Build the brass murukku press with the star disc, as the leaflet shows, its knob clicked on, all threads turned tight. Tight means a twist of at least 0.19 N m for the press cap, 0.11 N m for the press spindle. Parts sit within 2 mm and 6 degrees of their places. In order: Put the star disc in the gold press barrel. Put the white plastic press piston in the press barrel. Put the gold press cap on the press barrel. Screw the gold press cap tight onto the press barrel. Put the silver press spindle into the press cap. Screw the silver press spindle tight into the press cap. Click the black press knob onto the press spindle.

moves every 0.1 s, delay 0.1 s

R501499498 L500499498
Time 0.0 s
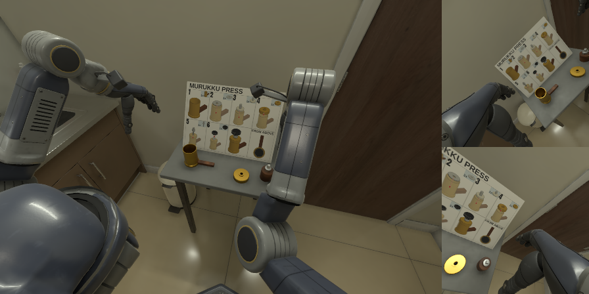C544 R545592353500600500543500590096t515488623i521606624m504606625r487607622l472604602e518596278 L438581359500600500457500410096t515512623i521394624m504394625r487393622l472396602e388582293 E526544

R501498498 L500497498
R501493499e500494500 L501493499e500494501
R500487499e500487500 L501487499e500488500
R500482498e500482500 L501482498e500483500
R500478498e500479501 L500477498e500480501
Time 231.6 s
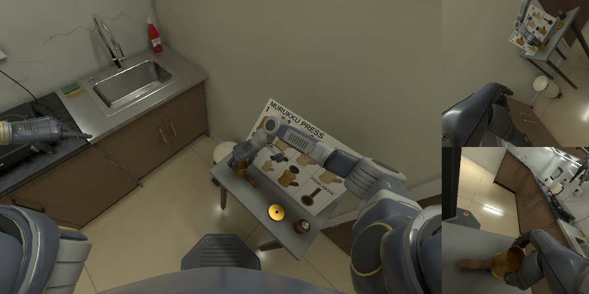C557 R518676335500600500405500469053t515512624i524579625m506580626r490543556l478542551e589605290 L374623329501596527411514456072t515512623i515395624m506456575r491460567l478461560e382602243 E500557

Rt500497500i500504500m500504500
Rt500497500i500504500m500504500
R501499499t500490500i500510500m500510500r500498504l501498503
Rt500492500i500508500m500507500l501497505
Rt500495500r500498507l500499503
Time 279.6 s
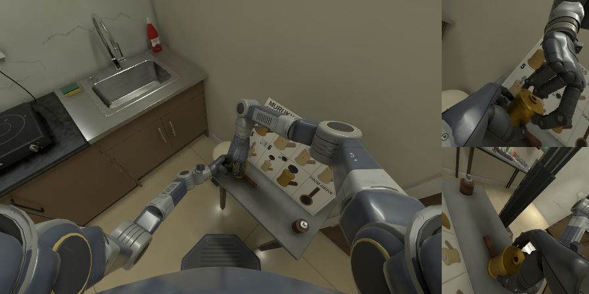C557 R517671336501600500459500409060t514508624i524583625m506583625r490542556l478541551e572596306 L516682336595525484483500401034t515487624i515420625m506455563r490458556l478458551e436634257 E500557

R500500500501551500500
R500500500500551500500e539515465
R500500500500551500500
R500500500501551500500e531514461
R501501500501550500500t503518499m500491499r500501500
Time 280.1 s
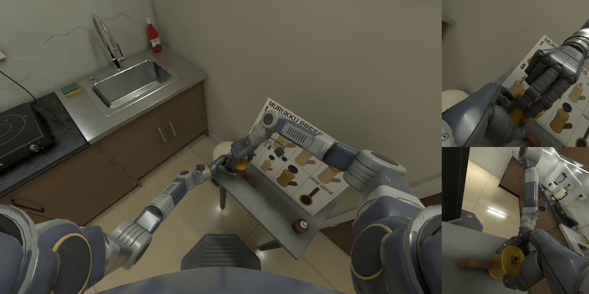C557 R517671336500600499402500481060t515509624i524583625m507583625r490542556l478541551e593604286 L516683336595525484483500401034t515487624i515420625m506455563r490458556l478458551e436634257 E500557

R501501500500547500500
R501501500500544500500
R500501499500542499500
R500501499500542500500t500517499
R500501499500543500500
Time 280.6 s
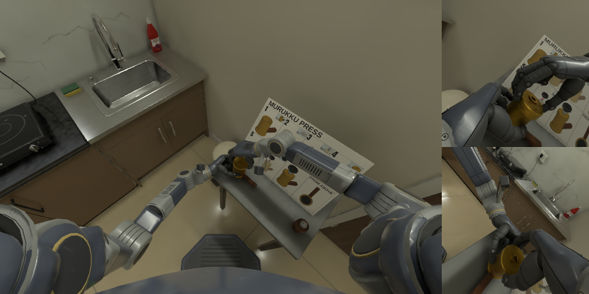C557 R517671336500600500420500561060t517509625i524583625m507583625r490543556l478541551e596613269 L516682337595525484483500401034t515487624i515420625m506455563r490458556l478458551e436634257 E500557

R500501499500545499500
R501501500500548499500
R501500500500550499500
R501500499500550499500e446522488
R502501498500546499500t501520498e466508510
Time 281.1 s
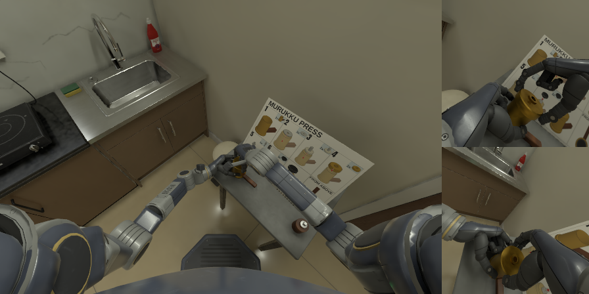C557 R517670337499600500496500600060t516507625i524582625m507582625r490543556l478541551e569632253 L516682337595525484483500401034t515487624i515420625m506455563r490458556l478458551e436634258 E500557

R502501498500542499500
R502501499500539499500
R501501499500538499500
R501500499500533499500 L500500499
R501500499500526500500
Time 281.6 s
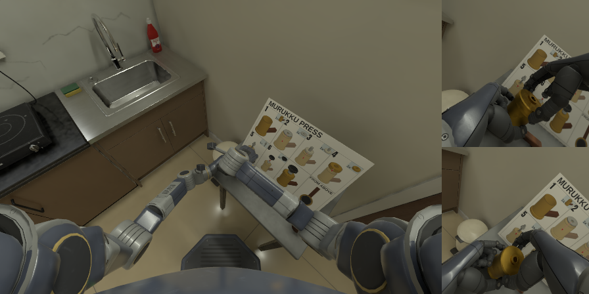C557 R517671337500600501566500575060t516507624i524582625m507582625r490543556l478541551e560631269 L516682337595525484483500401034t515487624i515420625m506455563r490458556l478458551e436634258 E500557

R500500498500517500500t500510500i499496500m500496500e493494518
Rt501500500i500501500m500499500
R499500498t500498500i500501500m500501500
R499501498499499500500t500497500i500502500m500503500
R499501498499494500500t500496500i500503500m500504500
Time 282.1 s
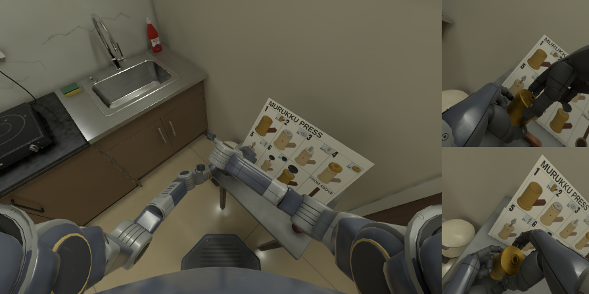C557 R517671336500600501579500561064t516506624i524584625m507584626r490543556l478541551e558629273 L516683336595525484483500401034t515487624i515420625m506455563r490458556l478458551e436634257 E500557

R500500498500487500500t500494500i500509500m500509500r500499502l500499501
R501499499500478500500t500497500i500509500m500507500r500498504l500498505
R501499499500470500500i500506500r500499503l500499504
R500500498500465500500i500501500r500499506l500499503e513507464
R500500498500463501500l501500502
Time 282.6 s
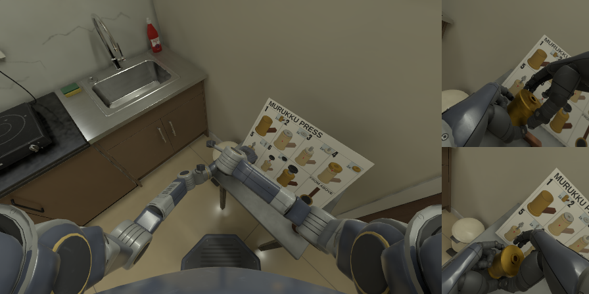C557 R517671336500600499551500586077t515501624i524593625m507592626r490541560l478540555e564632260 L516683336595525484483500401034t515487624i515420625m506455563r490458556l478458551e436634257 E500557

R500499499500463501500r500499505e507504466
R500498500501461500500r500500502l501500502e517499481
R501499500501459500500r500500502l500500502
R502500500500458500500e550480515
R502500499500455500500l500500502
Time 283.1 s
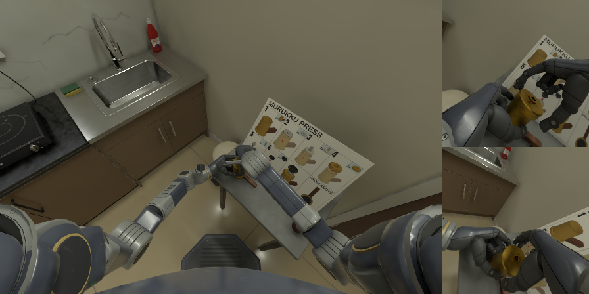C557 R517671336500600500480500598077t515501624i524593625m507593626r490541565l479539558e578629254 L516682337595525484483500401034t515487624i515420625m506455563r490458556l478458551e436634258 E500557

R502500499500454500500
R502499500500455500500
R502499501499457500500
R501498502499458500500e516464542
R500498502500458501500
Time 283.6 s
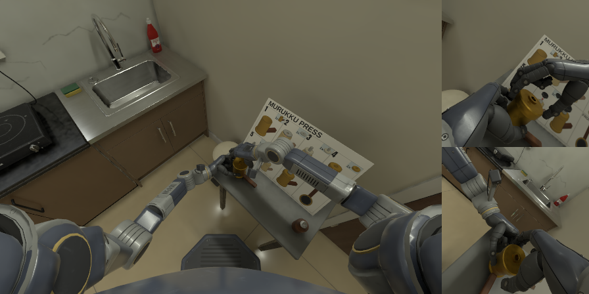C557 R517672336501600499414501551077t515501624i524593625m507593626r490541566l479539559e598608275 L516683337595525484483500401034t515487624i515420625m506455563r490458556l478458551e436634257 E500557

R499498501500456501500
R499497501500453501500
R498497500500450501500
R498498500500449501500e467485542
R499499499500449500500
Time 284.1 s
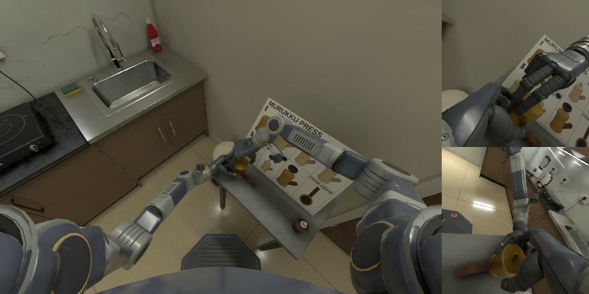C557 R517671336500600499406500466077t515501624i524593625m507593626r490541566l479539559e587601294 L516682336595525484483500401034t515487624i515420625m506455563r490458556l478458551e436634257 E500557

R499499500501449500500
R499499499501449500500e454483532
R499499499500450500500
R500499499500453500500t500505500i500495500m500495500
R500499499500458500500e464489514
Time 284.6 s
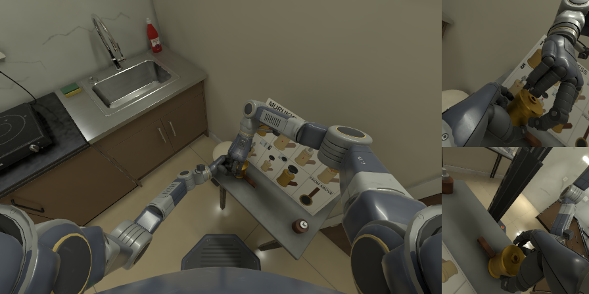C557 R517671336500600500472500404077t515501624i524593625m507593626r490541566l479539559e564593309 L516683336595525484483500401034t515487624i515420625m506455563r490458556l478458551e436634257 E500557

R500499499500466499500i500495500 L500499499
R500499499500475499500t500504500i500495500m500495500
R500499499500484500500t499504500i500495500m500495500
R500500499501493500500t499504500i500495500m500495500
Rt500504500i499500500m500501500
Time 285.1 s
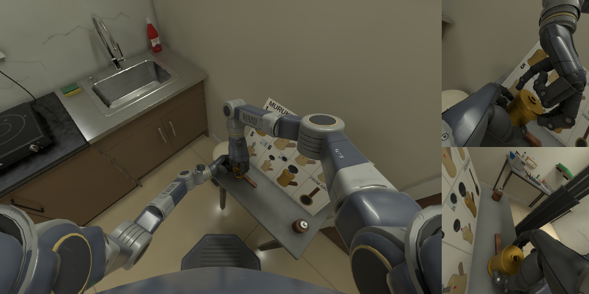C557 R517671336500600499521499402063t515508624i524586625m507586626r490541566l479539559e556590312 L516682336595525484483500401034t515487624i515420625m506455563r490458556l478458551e436634257 E500557

R501500500500500500500i499498500m500498499
Rt500510500i499495500m500495499r500500498l500500499
Rt501516499i500490500m500490498r500500497l500500497
Rt501516499i500490500m500490499l501500497
R501499499500505500500t501520497i499488499m500488498r500500497
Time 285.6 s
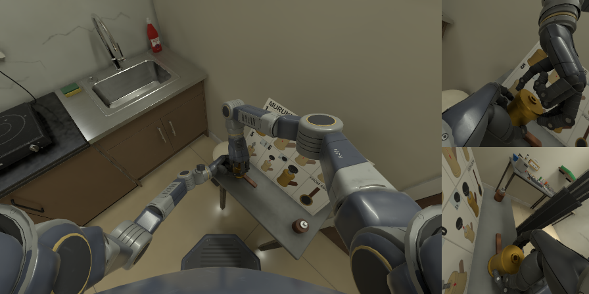C557 R517671336500600500522500402060t515511625i524585625m506585625r490541564l478539557e555590312 L516682336595525484483500401034t515487624i515420625m506455563r490458556l478458551e436634257 E500557

R501499499500512500500t501521497i499488499m500488498r500500497l501501498
R500499499501521500500t502523497i499486499m499486498l500500498e513502497
R500499499501530500500i499487499r500500497l500500498
R500500499500538500500l500500498
R500500499500545501500r500501497l500501498e539511484
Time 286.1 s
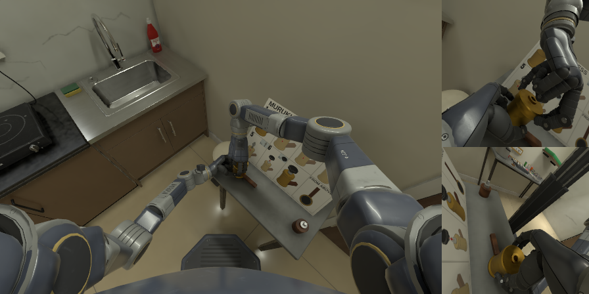C557 R517671336501600500485500401059t515511624i524584625m506585625r491540560l479540554e564594309 L516683336595525484483500401034t515487624i515420625m506455563r490458556l478458551e436634257 E500557

R501500499501550500500
R501500499501551500500e546515471
R501500499501551500500m500487498r499501498l500501499
R501500499500551500500e539515463
R501500499500551500500
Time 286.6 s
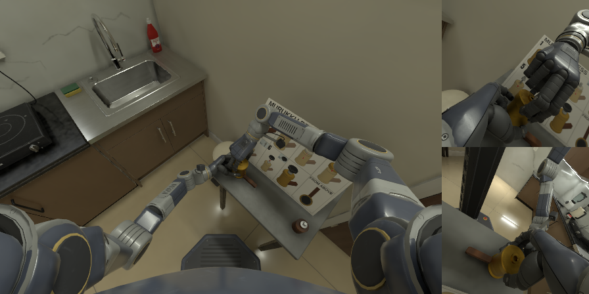C557 R517671336500600500411500454059t515511625i524584625m506584625r490542557l478541552e588601293 L516683336595525484483500401034t515487624i515420625m506455563r490458556l478458551e436634257 E500557

R501500499501550500500
R501501499501548499500e523507466
R501501499501544499500
R501501499500541499500
R500501498500541499500
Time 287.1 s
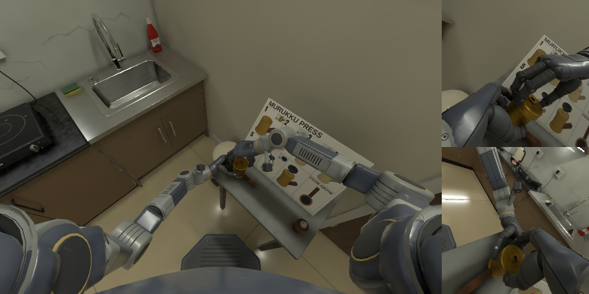C557 R517671336500600499408500539059t516511625i524584625m506584625r490542556l478542552e599607276 L516683337595525484483500401034t515487624i515420625m506455563r490458556l478458551e436634258 E500557

R500501498500541499500e484535465
R499501498500542499500
R500500499500545499500
R500500499500548499500
R499500500500549499500
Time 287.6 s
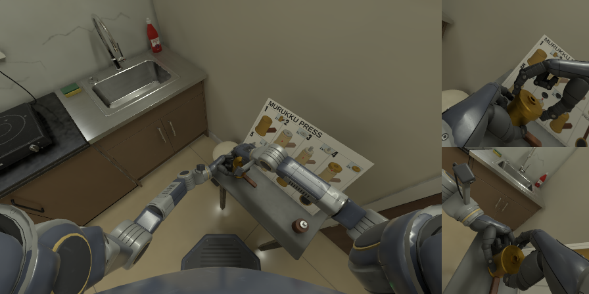C557 R517671336499600500465500594059t515510625i524584625m506584625r490542556l478542552e580628256 L516683337595525484483500401034t515487624i515420625m506455563r490458556l478458551e436634258 E500557

R500500499500547499500e447520491
R501501498500543499500e470507512
R501501498500539499500
R501500499500537499500
R500500499499537499500
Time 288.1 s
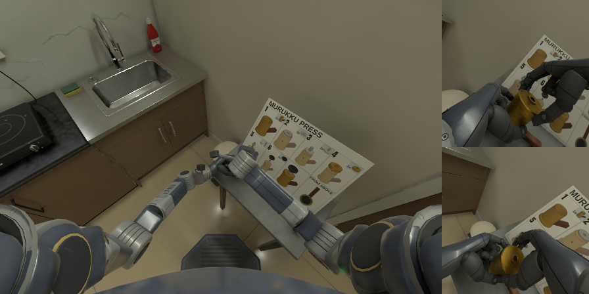C557 R517671336499600500544500590059t516510625i524583625m506583625r490542556l478542552e563632261 L516683337595525483483500401034t515487624i515420625m506455563r490458556l478458551e436634258 E500557

R500500499500533500500
R500500499500525500500t500523497i498489499m500490498r500501499l500500499
R500499499500515500500t500511499i499495500m500495499r500501500
Rt501500500i501500500m501500500r500499500l500500501e499496510
Rt501498500i500502500m500501500r500499500l500500501
